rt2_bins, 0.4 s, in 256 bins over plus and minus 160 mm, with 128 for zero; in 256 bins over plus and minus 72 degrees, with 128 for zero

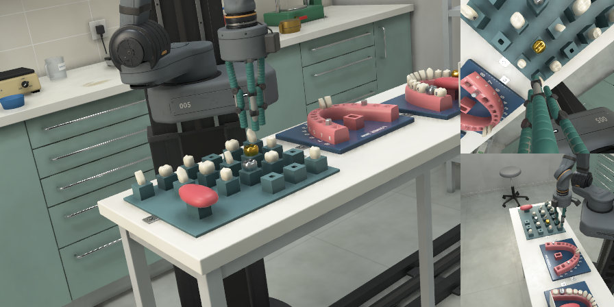R 269 107 42, -1 -1 -100, 49 -87 1, 28. Base. Camera 1458 -62 390, -94 9 -32, 14 98 -14

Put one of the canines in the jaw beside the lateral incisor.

0 127 128 111 128 128 128 199 128 128 128
